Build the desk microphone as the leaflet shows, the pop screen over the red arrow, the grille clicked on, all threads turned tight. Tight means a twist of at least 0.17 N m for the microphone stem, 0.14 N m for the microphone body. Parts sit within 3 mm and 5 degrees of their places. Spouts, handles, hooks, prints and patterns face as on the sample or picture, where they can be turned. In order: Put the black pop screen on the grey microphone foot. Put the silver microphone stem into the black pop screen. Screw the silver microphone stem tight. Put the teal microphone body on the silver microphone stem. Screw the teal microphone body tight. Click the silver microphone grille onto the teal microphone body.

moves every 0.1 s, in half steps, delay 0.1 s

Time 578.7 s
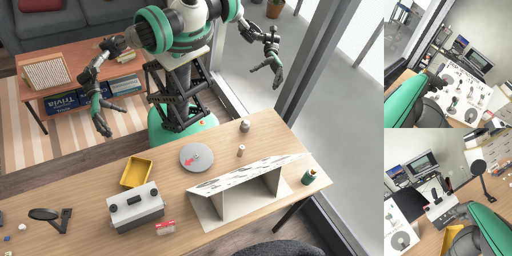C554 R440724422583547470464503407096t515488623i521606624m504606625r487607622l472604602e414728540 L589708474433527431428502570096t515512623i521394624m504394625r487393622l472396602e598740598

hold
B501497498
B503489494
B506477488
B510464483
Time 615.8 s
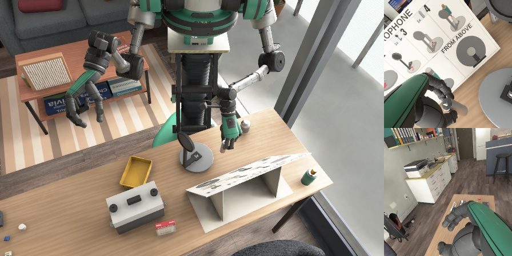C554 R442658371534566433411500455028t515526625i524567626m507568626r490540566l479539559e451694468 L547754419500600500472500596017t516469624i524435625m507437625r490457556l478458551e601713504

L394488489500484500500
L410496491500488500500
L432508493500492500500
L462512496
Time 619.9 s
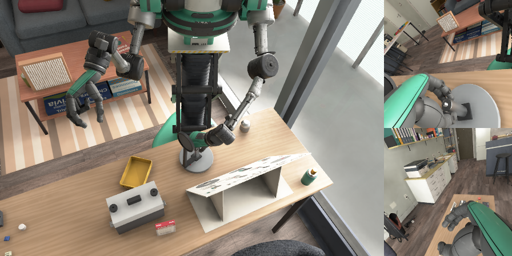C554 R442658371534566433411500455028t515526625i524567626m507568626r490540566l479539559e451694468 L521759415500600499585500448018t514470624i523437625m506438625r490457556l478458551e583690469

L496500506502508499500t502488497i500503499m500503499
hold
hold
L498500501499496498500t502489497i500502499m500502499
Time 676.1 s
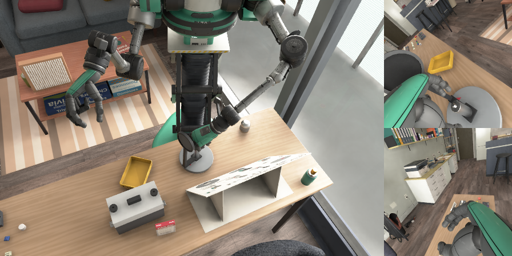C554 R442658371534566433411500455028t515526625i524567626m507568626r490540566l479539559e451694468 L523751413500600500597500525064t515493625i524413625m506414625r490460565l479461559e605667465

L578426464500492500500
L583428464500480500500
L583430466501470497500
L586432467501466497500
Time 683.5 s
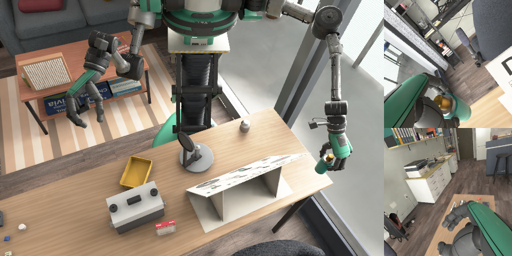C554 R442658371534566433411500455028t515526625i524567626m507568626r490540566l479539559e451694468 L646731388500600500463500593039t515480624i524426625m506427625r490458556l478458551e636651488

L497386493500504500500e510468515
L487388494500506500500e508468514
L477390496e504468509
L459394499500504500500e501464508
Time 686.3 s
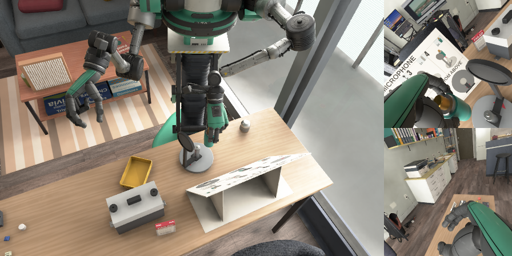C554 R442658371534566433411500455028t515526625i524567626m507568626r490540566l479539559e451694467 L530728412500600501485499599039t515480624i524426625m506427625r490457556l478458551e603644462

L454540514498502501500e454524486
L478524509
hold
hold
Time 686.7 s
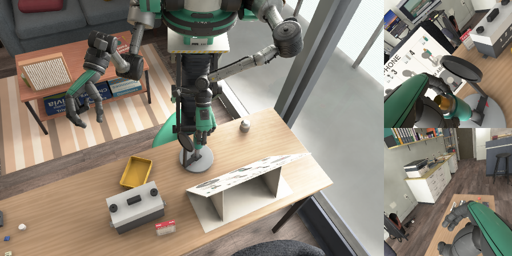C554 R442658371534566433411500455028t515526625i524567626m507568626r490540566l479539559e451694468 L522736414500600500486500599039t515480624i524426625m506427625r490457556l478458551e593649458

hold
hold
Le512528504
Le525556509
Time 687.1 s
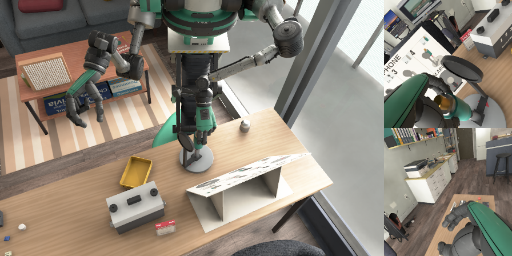C554 R442658371534566433411500455028t515526625i524567626m507568626r490540566l479539559e451694468 L522735414500600500486500599039t515480624i524426625m506427625r490457556l478458551e593649458

L502500499e525572514
Le522570517
L502498499e516570519
L500498500e513570521
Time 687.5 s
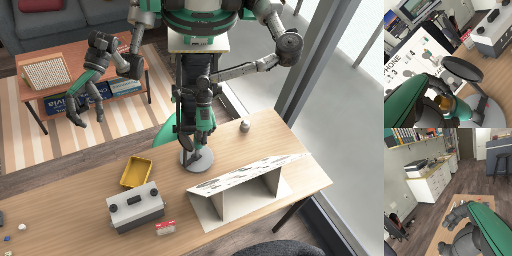C554 R442658371534566433411500455028t515526625i524567626m507568626r490540566l479539559e451694468 L522736414500600500486500599039t515480624i524426625m506427625r490457556l478458551e598662461

L502498499e508560520
Le503536512
hold
L498498501498498501500
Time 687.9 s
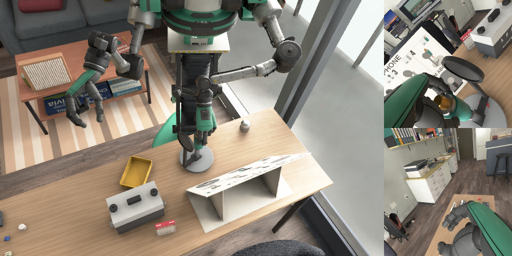C554 R442658371534566433411500455028t515526625i524567626m507568626r490540566l479539559e451694468 L522736414500600500486500599039t515480624i524426625m506427625r490457556l478458551e600673465

hold
L499498503500500500500
L501500502
L499504503
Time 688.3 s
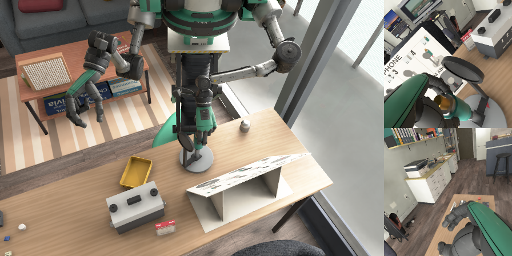C554 R442658371534566433411500455028t515526625i524567626m507568626r490540566l479539559e451694468 L522736414500600500485500599039t515480624i524426625m506427625r490457556l478458551e600673465

L497508503
L494508507
L495508504
L497508503
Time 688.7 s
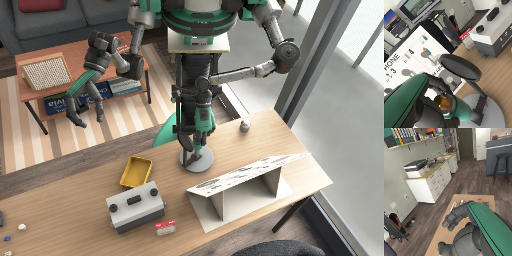C554 R442658371534566433411500455028t515526625i524567626m507568626r490540566l479539559e451694468 L522737415500600500485500599039t515480624i524426625m506427625r490457556l478458551e599674465

L500510500
L500510500
L500512500
L501512502
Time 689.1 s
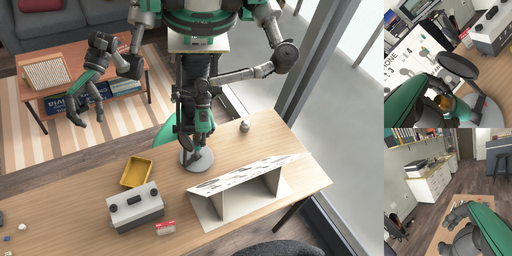C554 R442658371534566433411500455028t515526625i524567626m507568626r490540566l479539559e451694468 L521739415500600500486500599039t515480624i524426625m506427625r490457556l478458551e598675465

L503498501
L503496501
hold
hold
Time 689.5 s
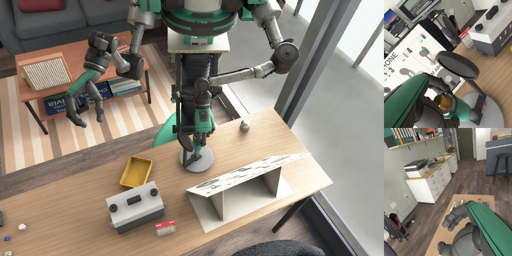C554 R442658371534566433411500455028t515526625i524567626m507568626r490540566l479539559e451694468 L522739415500600500485500599039t515480624i524426625m506427625r490457556l478458551e599675465

hold
hold
hold
L503496501
L503498503
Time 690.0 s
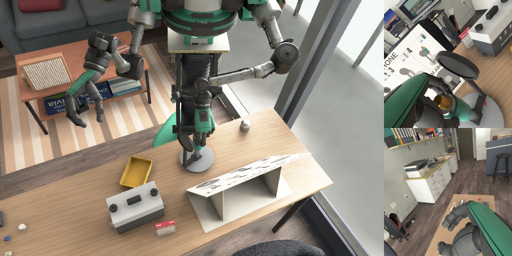C554 R442658371534566433411500455028t515526625i524567626m507568626r490540566l479539559e451694468 L522739415500600500485500599039t515480624i524426625m506427625r490457556l478458551e599675465

L503502501
L501508502
L501512502
L500498500
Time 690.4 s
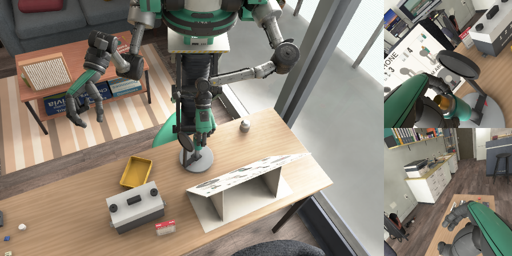C554 R442658371534566433411500455028t515526625i524567626m507568626r490540566l479539559e451694468 L522739415500600500485500599039t515480624i524426625m506427625r490457556l478458551e599676465

hold
L500498500
hold
hold
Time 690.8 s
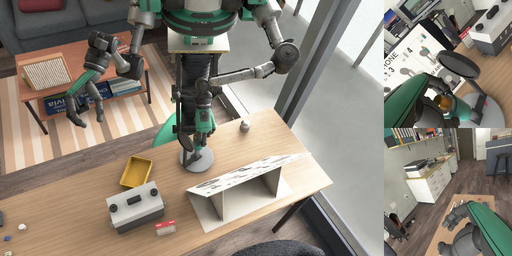C554 R442658371534566433411500455028t515526625i524567626m507568626r490540566l479539559e451694468 L522739415500600500485500599039t515480624i524426625m506427625r490457556l478458551e599676465

hold
L501500502500516500500
L500500500500530500500t500483497
L500500500500538500500
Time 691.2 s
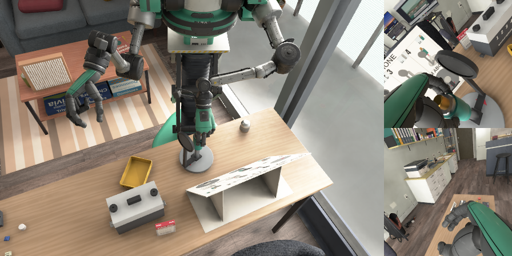C554 R442658371534566433411500455028t515526625i524567626m507568626r490540566l479539559e451694468 L522739415500600500492500600039t515480624i524426625m506427625r490457556l478458551e600675466

L500500500500540500500
L500498500498540501500e528482506
L500498500498540501500
L498498501500540500500
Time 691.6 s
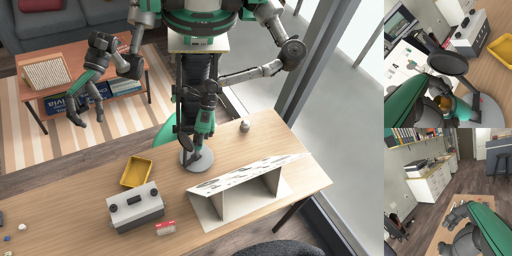C554 R442658371534566433411500455028t515526625i524567626m507568626r490540566l479539559e451694468 L522740415500600500520500598039t515480624i524426625m506427625r490457556l478458551e605673467

L500498500500538500500
L500492500501528502500
L500490500501516502500
L498490501
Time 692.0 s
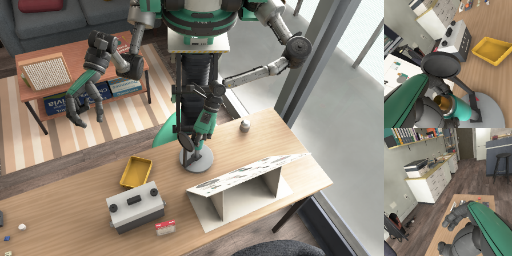C554 R442658371534566433411500455028t515526625i524567626m507568626r490540566l479539559e451694468 L522739415500600500542500591039t515480624i524426625m506427625r490457556l478458551e609670468

L499496503500502500500
hold
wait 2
L500498500500498500500t502482496
L500498500500494500500
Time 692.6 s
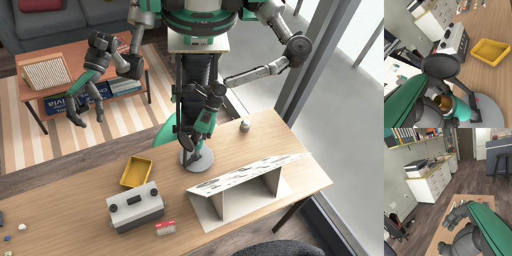C554 R442658371534566433411500455028t515526625i524567626m507568626r490540566l479539559e451694468 L522738415500600500544500590039t514480624i524426625m506427625r490457556l478458551e610670468

L500498500500482500500
L500498500500470500500
L501498502500462500500e480510493
L502498499500460500500
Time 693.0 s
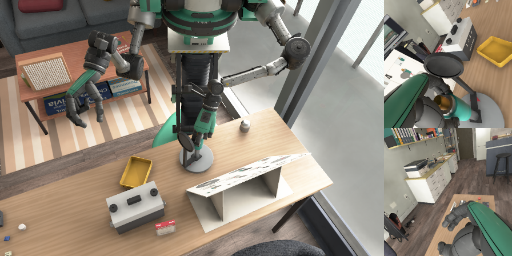C554 R442658371534566433411500455028t515526625i524567626m507568626r490540566l479539559e451694468 L522739415500600500530500595039t515480624i524426625m506427625r490457556l478458551e608671468

L500498500499462498500
L500498500499462498500
L501498502500462500500
L503498501500462500500
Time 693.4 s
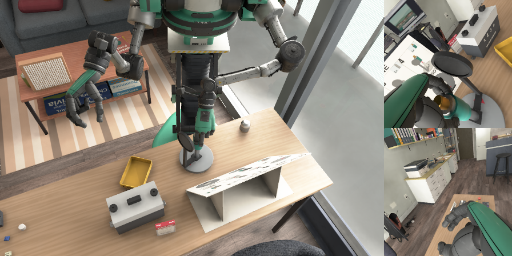C554 R442658371534566433411500455028t515526625i524567626m507568626r490540566l479539559e451694468 L522739415500600500503500600039t515480624i524426625m506427625r490457556l478458551e604674466

L501500502500472500500
L498500501500484500500e485500495
L500500500
hold
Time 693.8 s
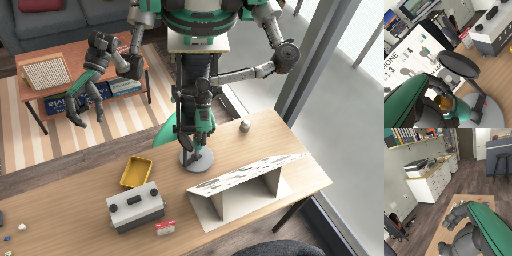C554 R442658371534566433411500455028t515526625i524567626m507568626r490540566l479539559e451694468 L522739415500600500485500599039t515480624i524426625m506427625r490457556l478458551e600676466

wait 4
L501498502
L501502502
L499508503
L498510501
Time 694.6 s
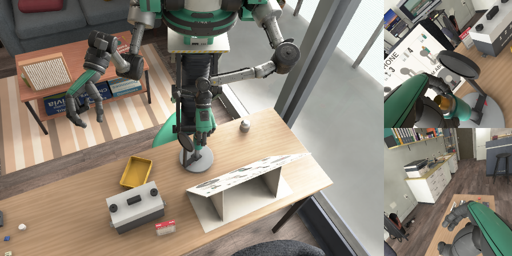C554 R442658371534566433411500455028t515526625i524567626m507568626r490540566l479539559e451694468 L522739415500600500485500599039t515480624i524426625m506427625r490457556l478458551e599675466

L500498500
hold
hold
hold
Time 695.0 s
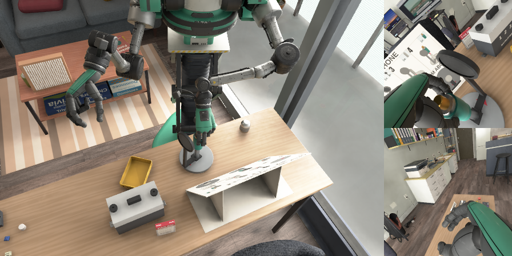C554 R442658371534566433411500455028t515526625i524567626m507568626r490540566l479539559e451694468 L522739415500600500486500599039t515480624i524426625m506427625r490457556l478458551e599676466

hold
hold
L501500502500516500500
L500500500500530500500
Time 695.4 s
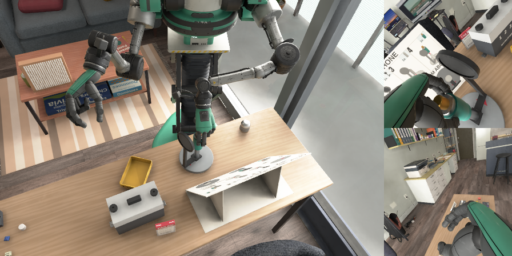C554 R442658371534566433411500455028t515526625i524567626m507568626r490540566l479539559e451694468 L522739415500600500486500599039t515480624i524426625m506427625r490457556l478458551e599676466

L500498500500538500500
L498496501500540500500
L501498502500540500500
L500498500498540501500e526482505
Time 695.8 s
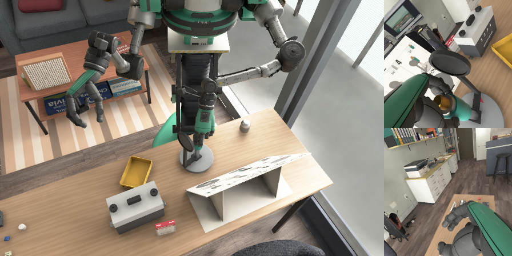C554 R442658371534566433411500455028t515526625i524567626m507568626r490540566l479539559e451694468 L522739415500600500513500599039t515480624i524426625m506426625r490457556l478458551e604674467

L500498500498540501500
L500496500500538500500
L501494502500528500500
L500490500500516500500
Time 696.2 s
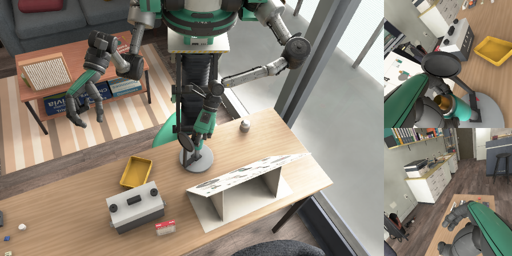C554 R442658371534566433411500455028t515526625i524567626m507568626r490540566l479539559e451694468 L522739415500600500539500592039t515480624i524426625m506427625r490457556l478458551e609671468

hold
L498496501501502502500
hold
hold
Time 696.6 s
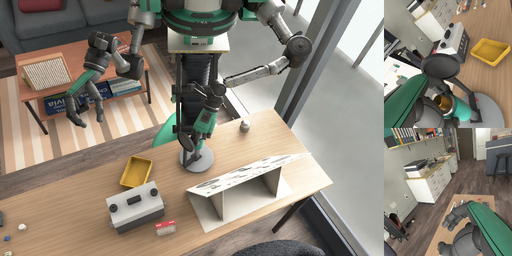C554 R442658371534566433411500455028t515526625i524567626m507568626r490540566l479539559e451694468 L522738415500600500544500590039t515480624i524426625m506426625r490457556l478458551e610670468

L501498502500498500500
L501498502500494500500
L500498500500480500500
L500498500500468500500
L500498500500464500500e480508493
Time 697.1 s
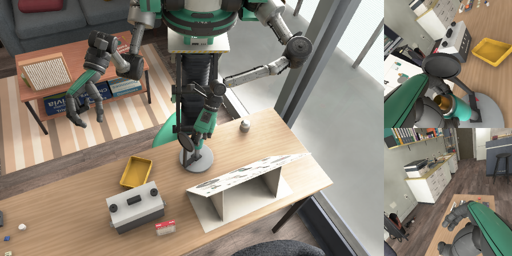C554 R442658371534566433411500455028t515526625i524567626m507568626r490540566l479539559e451694468 L522738415500600500538500592039t515480624i524426625m506426625r490457556l478458551e609671468

L502498499500462500500
L500498500499462498500
L501500502499462498500
L501498502500462500500
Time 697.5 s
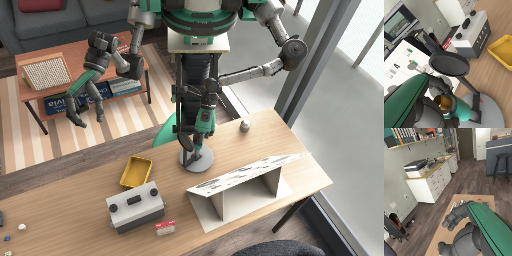C554 R442658371534566433411500455028t515526625i524567626m507568626r490540566l479539559e451694468 L522739415500600500513500599039t515480624i524426625m506426625r490457556l478458551e605673467

L501498502500462500500
L498498501502472499500
L500500500502484499500
hold
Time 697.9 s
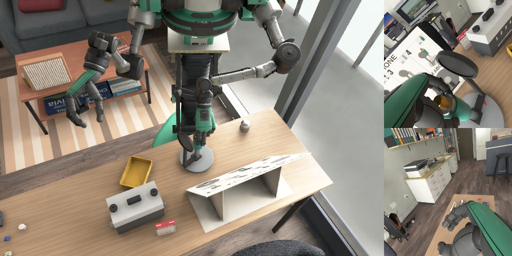C554 R442658371534566433411500455028t515526625i524567626m507568626r490540566l479539559e451694468 L522739415500600500488500599039t515480624i524426625m506427625r490457556l478458551e600676466

hold
hold
L500498500
L501498497
L501500497
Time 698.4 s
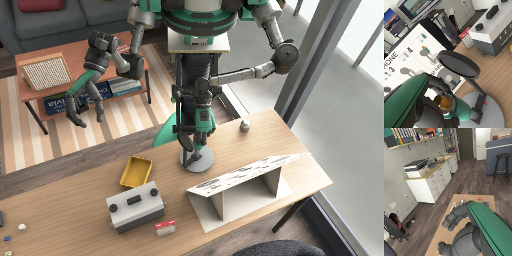C554 R442658371534566433411500455028t515526625i524567626m507568626r490540566l479539559e451694468 L522739415500600501486499599039t515480624i524426625m506426625r490457556l478458551e599676466

L502506499e499496498
L501510502
L500498500
hold
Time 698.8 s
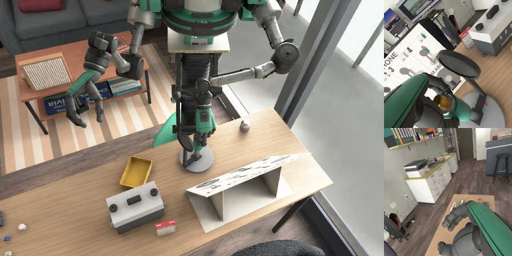C554 R442658371534566433411500455028t515526625i524567626m507568626r490540566l479539559e451694468 L522739415500600500486500599039t515480624i524426625m506427625r490457556l478458551e599676466

hold
hold
hold
hold
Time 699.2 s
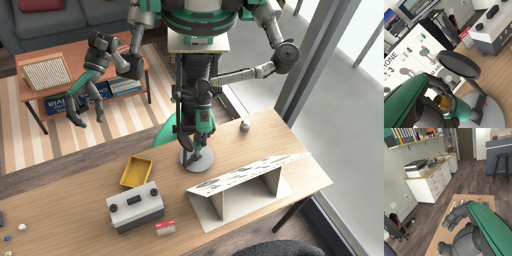C554 R442658371534566433411500455028t515526625i524567626m507568626r490540566l479539559e451694468 L522739415500600501486499599039t515480624i524426625m506427625r490457556l478458551e599676466

L501498502500502500500
L501500502498514501500
L500500500498530501500
L500500500500538500500
L498500501500540500500
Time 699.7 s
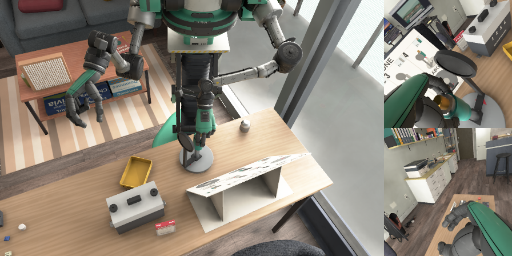C554 R442658371534566433411500455028t515526625i524567626m507568626r490540566l479539559e451694468 L522739415500600500499500600039t515480624i524426625m506427625r490457556l478458551e602675466

L498500501500540500500
L498500501500540500500
L500500500500540500500
L500500500500538500500
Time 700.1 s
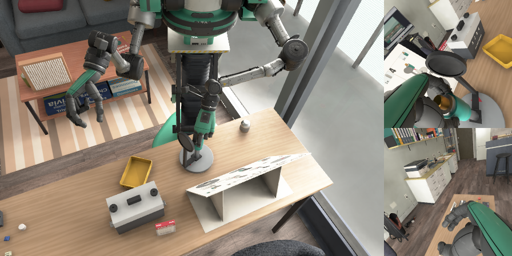C554 R442658371534566433411500455028t515526625i524567626m507568626r490540566l479539559e451694468 L522739415500600500527500596039t515480624i524426625m506427625r490457556l478458551e607673468

L500496500500528500500
L500492500500516500500e508486499
Le504488498
hold
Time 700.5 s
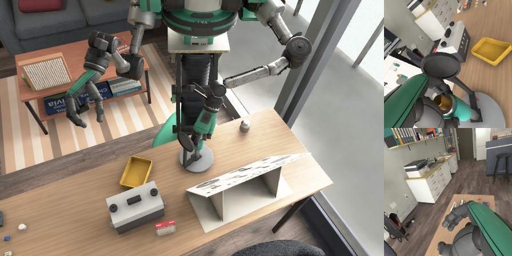C554 R442658371534566433411500455028t515526625i524567626m507568626r490540566l479539559e451694468 L522739415501600500543500590039t515480624i524426625m506427625r490457556l478458551e610671468

L499498503501500502500
hold
hold
hold
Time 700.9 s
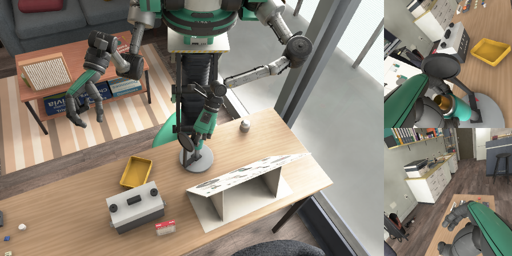C554 R442658371534566433411500455028t515526625i524567626m507568626r490540566l479539559e451694468 L522738415500600500544500590039t515480624i524426625m506427625r490457556l478458551e610670468

L500498500500498500500
L500498500500494500500
L500498500500482500500
L500498500500470500500
L501498502500462500500
